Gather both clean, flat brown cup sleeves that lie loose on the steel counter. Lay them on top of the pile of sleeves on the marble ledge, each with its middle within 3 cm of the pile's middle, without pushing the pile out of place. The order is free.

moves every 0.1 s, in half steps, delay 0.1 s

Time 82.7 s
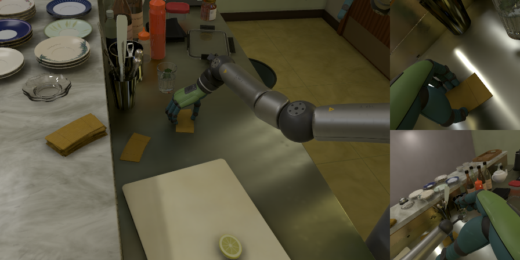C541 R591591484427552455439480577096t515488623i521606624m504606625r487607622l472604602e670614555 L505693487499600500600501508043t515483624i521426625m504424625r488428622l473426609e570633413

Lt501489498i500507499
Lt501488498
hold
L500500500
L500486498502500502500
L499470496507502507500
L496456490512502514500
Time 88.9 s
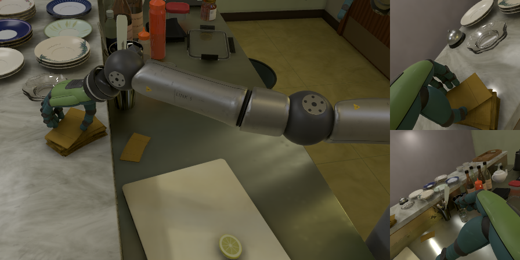C541 R591591484427552455439480577096t515488623i521606624m504606625r487607622l472604602e670614555 L442635409480598506594521473043t515482624i521426625m504423625r488430622l473429609e555600377

L500508498
L500500500
hold
L500500500
hold
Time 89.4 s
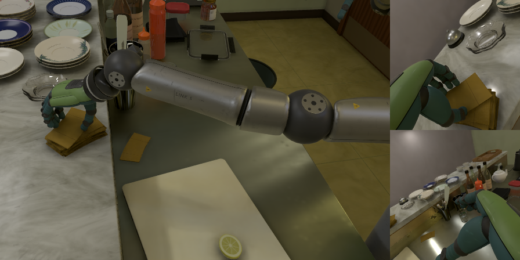C541 R591591484427552455439480577096t515488623i521606624m504606625r487607622l472604602e670614555 L442635409480598506594520473043t515482624i521426625m504423625r488430622l473429609e555600377

hold
hold
hold
L500498500
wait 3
L500498500t501492500i500504500m500502500r500497501l500497500
L500494500t500507502i500490502m500489501r500484502l499487500
L500488500t500523501i500476501m500483502r500475501l499476497
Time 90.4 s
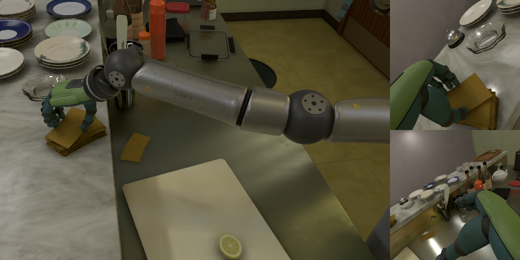C541 R591591484427552455439480577096t515488623i521606624m504606625r487607622l472604602e670614555 L442635409480598506594520473043t515482624i521426625m504423625r488430622l473428609e555600377

L502484500t500530498i500472498m500473499r500474500l499476495
L509476507501500504500i500482497r500479498l501484495
L518470513501500508500i500491497
L534478523504500512500t500504499i500496499l501495497
L546488533505500515500m500499500l500497498
